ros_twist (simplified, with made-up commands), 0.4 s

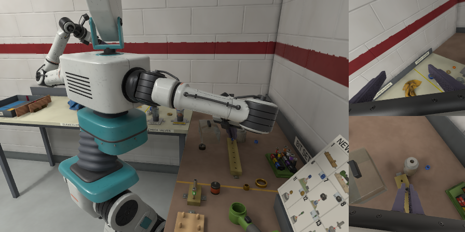R 505 -303 67, 55 4 -84, 7 -100 0, 10. L 359 481 467, 88 15 -45, 4 -97 -24, 128. Base. Camera -379 -713 564, 69 62 -38, 66 -75 -2

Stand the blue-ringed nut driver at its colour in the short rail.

right_twist: {linear: {x: -0.043, y: -0.086, z: 0.116}, angular: {x: 0.00, y: 0.00, z: 0.00}}
right_gripper: {position: 0.000}
left_twist: {linear: {x: 0.000, y: 0.000, z: 0.000}, angular: {x: 0.00, y: 0.00, z: 0.00}}
left_gripper: {position: 0.128}
cmd_vel: {linear: {x: 0.000, y: 0.000}, angular: {z: 0.000}}
